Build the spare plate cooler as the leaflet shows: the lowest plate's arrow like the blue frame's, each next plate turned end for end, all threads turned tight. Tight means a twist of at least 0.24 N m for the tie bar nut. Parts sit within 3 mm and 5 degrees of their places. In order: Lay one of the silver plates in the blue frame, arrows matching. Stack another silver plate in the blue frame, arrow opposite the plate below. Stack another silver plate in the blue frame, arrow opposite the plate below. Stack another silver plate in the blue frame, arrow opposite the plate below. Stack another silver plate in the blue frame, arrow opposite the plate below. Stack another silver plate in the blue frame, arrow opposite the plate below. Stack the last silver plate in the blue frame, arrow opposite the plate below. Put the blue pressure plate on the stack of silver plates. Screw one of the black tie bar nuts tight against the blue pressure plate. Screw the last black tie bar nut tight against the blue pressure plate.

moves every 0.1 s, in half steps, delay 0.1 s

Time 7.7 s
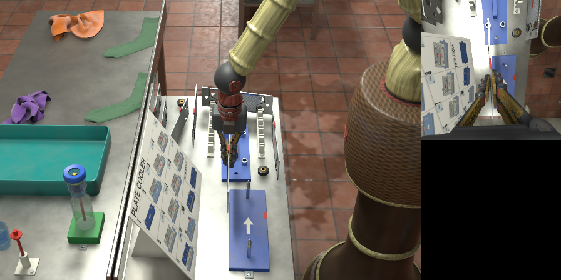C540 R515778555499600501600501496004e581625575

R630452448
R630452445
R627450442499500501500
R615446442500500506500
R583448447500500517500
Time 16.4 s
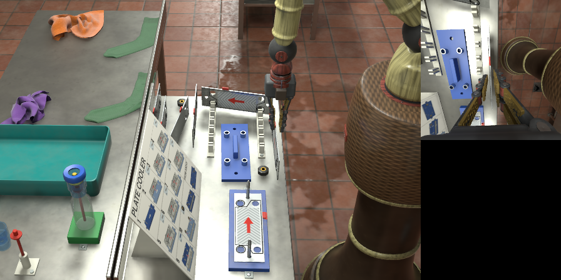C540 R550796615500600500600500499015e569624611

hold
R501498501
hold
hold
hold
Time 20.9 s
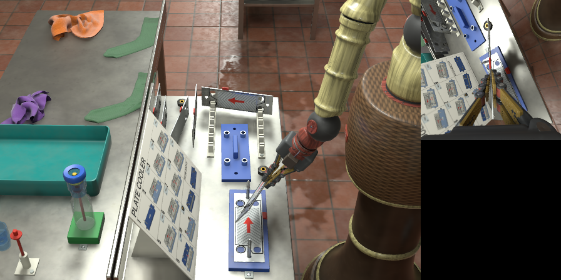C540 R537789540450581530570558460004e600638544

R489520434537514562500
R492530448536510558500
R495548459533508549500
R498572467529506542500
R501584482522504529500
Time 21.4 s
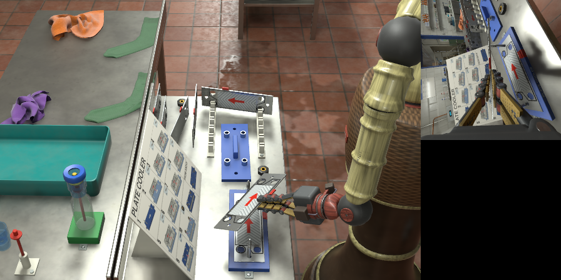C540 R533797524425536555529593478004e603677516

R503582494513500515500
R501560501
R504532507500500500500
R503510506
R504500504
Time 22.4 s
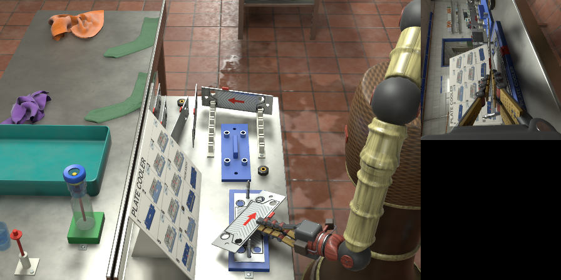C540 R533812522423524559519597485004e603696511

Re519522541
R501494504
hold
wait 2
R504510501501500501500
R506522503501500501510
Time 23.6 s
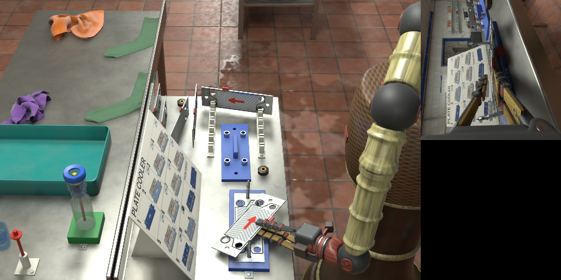C540 R534816522422524558519597485014e603699511

R501496501499500499500
R503494500490500487500
R503492500480500475500
R501490501471502464500
R503492506468502458500
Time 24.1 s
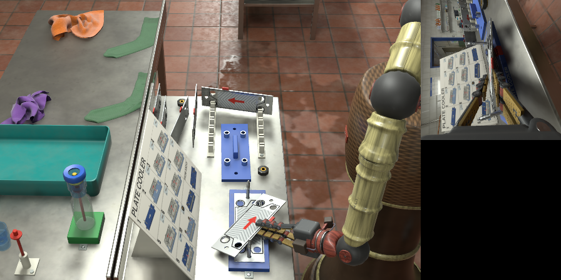C540 R534816522427541555533591475014e601687514

R501492501466500455500
R504494501466500455500
R504496501466500455500
R501496501467502456500
R501490501470502459500
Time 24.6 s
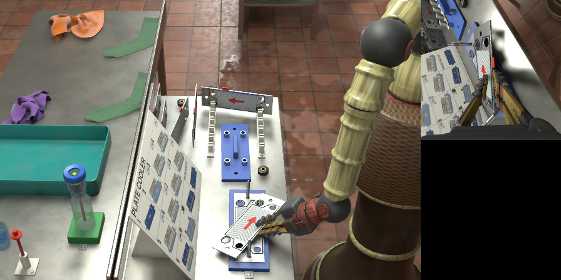C540 R534815522450579537562562452014e593663528

R503482500473500462540
R503472500474500463540
R499466501473500465540
R489474509474500466540
R480488520476500465540
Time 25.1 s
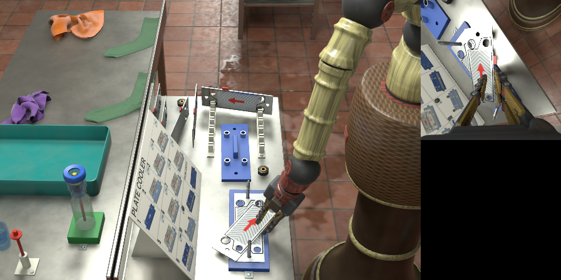C540 R533809522477596516577528442028e582648541

R475502526477500466540
R471508524478502471540
R471512524483502478540
R468512527490500487540
R475508526494498494539
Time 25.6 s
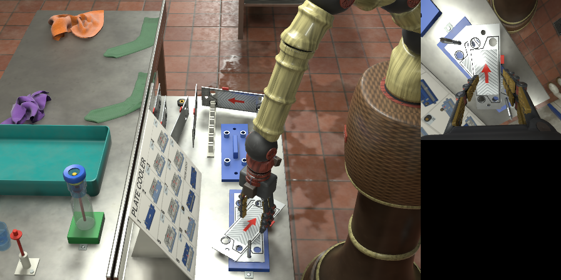C540 R525812528499600501579501439072e567648551

R486502514
R497498506500500500500
hold
hold
hold
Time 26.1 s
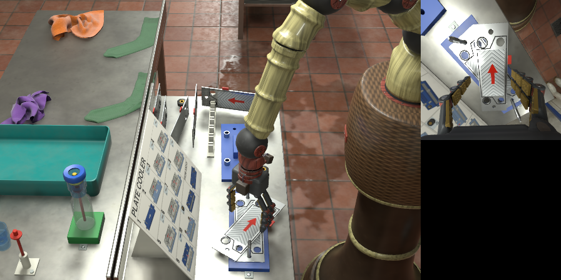C540 R523813530500600500580500440102e565649553

hold
R506508500
R508518497
R510524498
R506520497499500501471
R503514500
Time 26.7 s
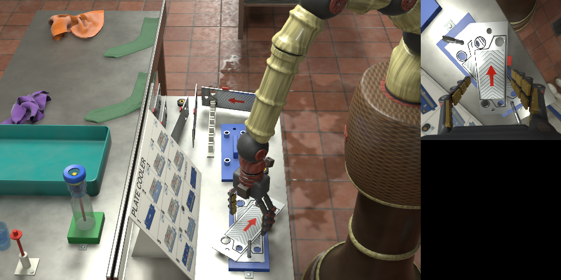C540 R524817530500600500580500440102e564653551

hold
R503498503
hold
hold
hold
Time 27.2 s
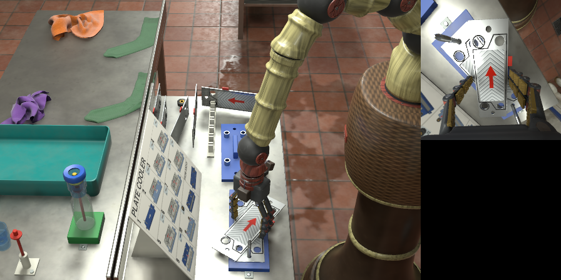C540 R524818530500600500580500440086e563653551

hold
hold
hold
R501470501
R501442501500506500500
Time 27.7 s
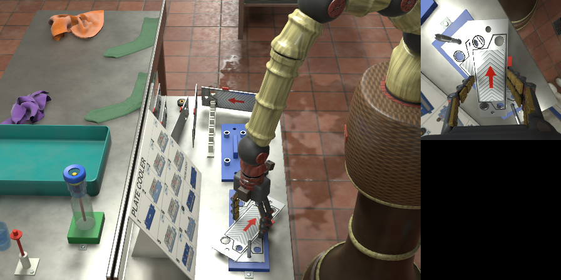C540 R524818529500600500580500440083e564652552

R500430500500538500500
R503444503500572500500
R503460503500592500500
R500468500500596500500
R500472500500598500500
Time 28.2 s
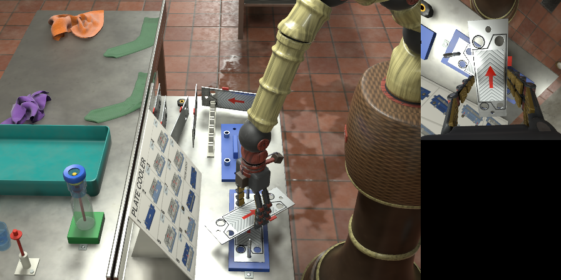C540 R524806530499600500541500409083e569643554

R501474501500598500500
R501472501500596500500
R503472503499596499500
R503472503499596499500
R501474504500598500500
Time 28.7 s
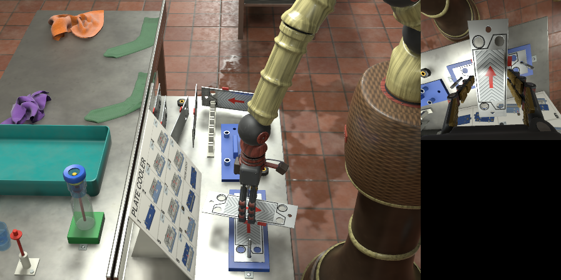C540 R524800530500600500459500409083e571639556

R500472503500598500500
R500474503500596500500
R500478503500596500500
R499484504500592500500
R500502503500576500500
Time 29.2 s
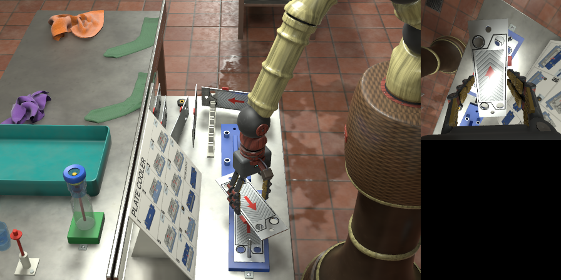C540 R524795530500600500405500470083e573636557

R500516503500556500500
R503518503500530500500
R501506501
hold
R504496501500500500500
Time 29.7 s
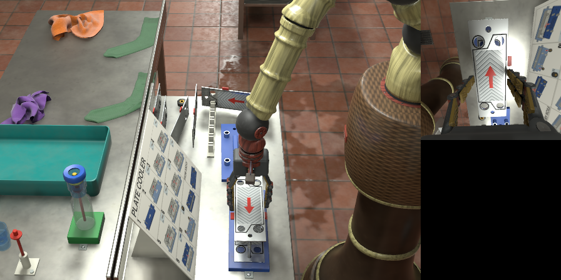C540 R523798530500600500400500503083e571638557

hold
hold
hold
hold
R503508503501502501500
R503520503
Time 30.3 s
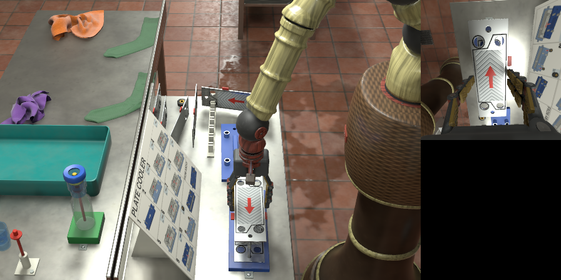C540 R523798530500600500400500504083e571639556

R503526503
R499524501
R501532501
R503544503
R503552503
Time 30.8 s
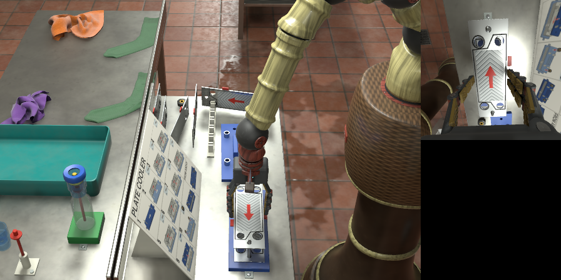C540 R523808530500600501400500504083e567646554

R501554501
R503544503
R503530503499500501513
R503512503
R504504501
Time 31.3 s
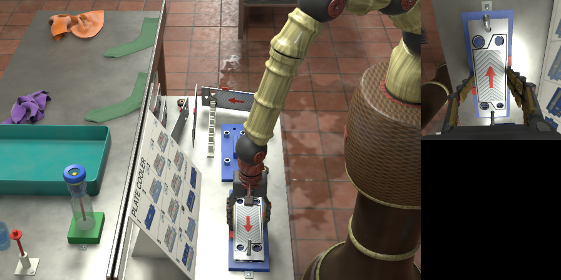C540 R523818530500600501400500504083e563654552

hold
hold
hold
hold
hold
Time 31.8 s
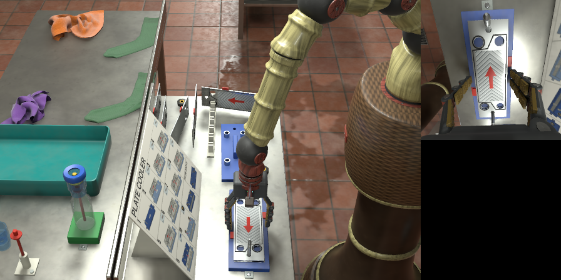C540 R523818530500600500400500504097e563654552

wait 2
R501468504500500500460
R499436510500500500460
R485404530500492500460
R477396555500480500500
R460408584500456500500
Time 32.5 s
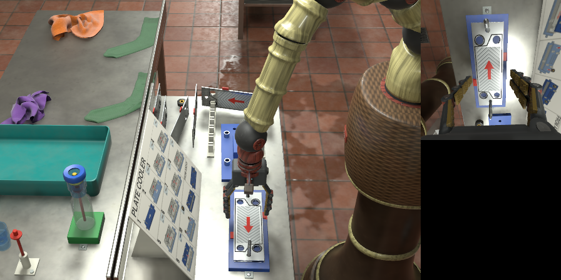C540 R521803535499600500400499498097e568642559

R450436602501432499500
R446466607501414499500
R444484602501408499500
R450494599503406500460
R453496599501404501460
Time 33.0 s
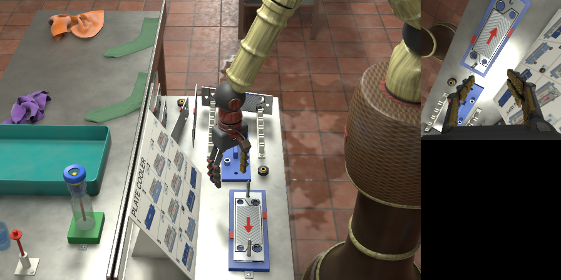C540 R507795560500600500425500434075e564637576

R453496599501404501460
R452496601501404501460
R452498601501404501460
R450496599501404501466
R450496599501402501500
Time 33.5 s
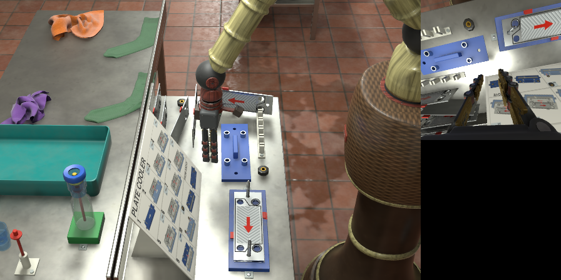C540 R495794585500600500498500400030e558641591

R453496599500402500500
R452496601500404500500
R452496601501404501500
R450496599501404501500
R450498602501404501500
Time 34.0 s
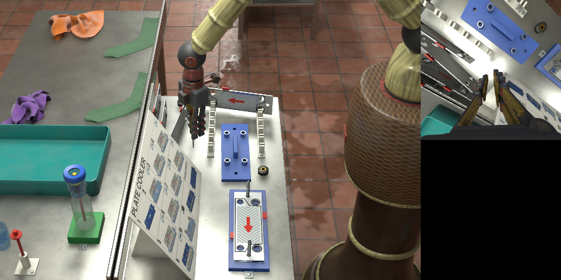C540 R482794610500600500573500431014e553647605

R446500609500414503500
R443500615500430503500
R452504601501456501500
R464506574501478501500
R483508537501492501500
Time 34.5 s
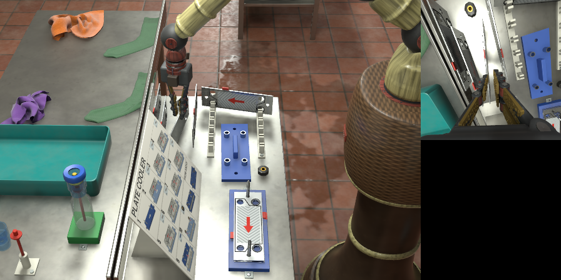C540 R469796635501600500597499476014e549658619

R494500514
hold
hold
hold
hold
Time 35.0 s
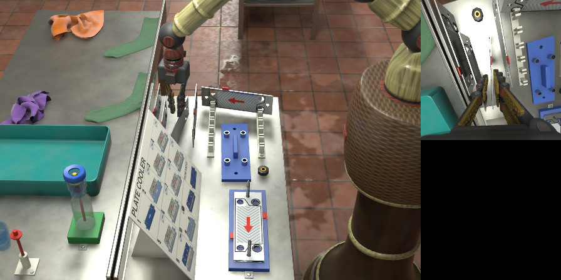C540 R469796637500600500597500477014e548659620

hold
hold
R503498497
hold
R503498497
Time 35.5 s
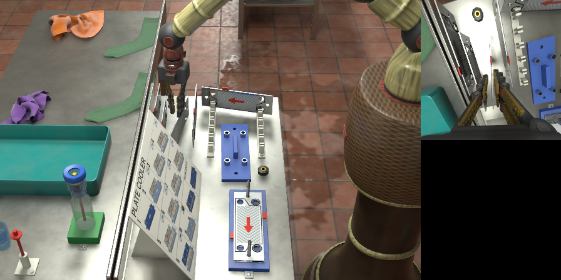C540 R468797637500600500597500477014e548659619

hold
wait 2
R504512501
R506528503
R507540501
R503536500499500501486
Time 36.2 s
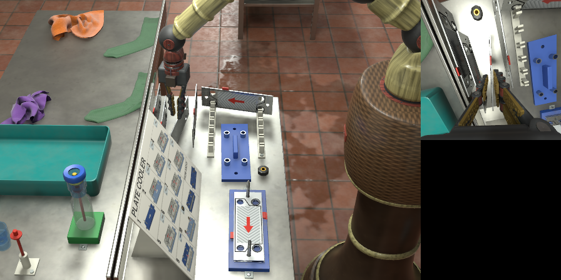C540 R469801637500600500597500477014e547662620

R503522500
R501508501
R504498501501500501500
hold
hold
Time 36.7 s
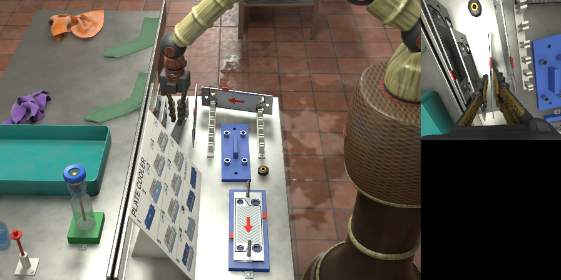C540 R469805637499600500597501477007e546664620

hold
hold
hold
hold
R503470500
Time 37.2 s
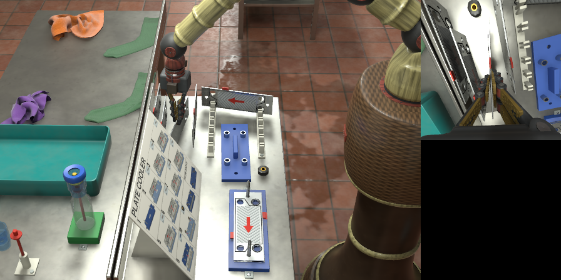C540 R469805637499600500597501477004e546664620

R503438500
R507394496
R522374486
R545374468
R570394451500498497500
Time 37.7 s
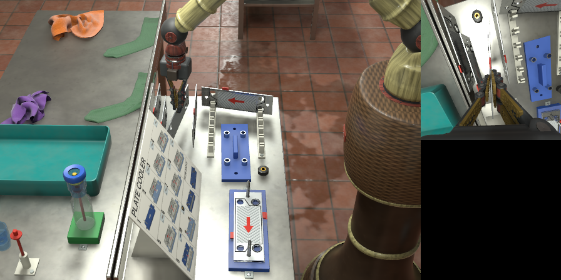C540 R471785635498600500597502477004e555646617

R593428431500496497500
R602456418
R602474404499496499500
R595476397499494499500
R587476389499494499500
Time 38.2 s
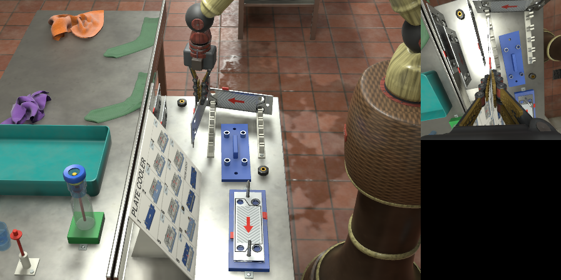C540 R494772616498600501598502480004e571626606

R578476383499494499500
R572476378497494497500
R568474376499492499500
R565474376
R561474378501494504500
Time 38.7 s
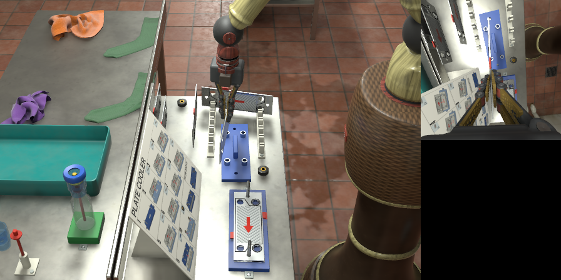C540 R512766586498600501599502485004e583617591

R551476391504494516500
R542480409510494527500
R533484435512496531500
R525486452512496531500
R518488462510496530500
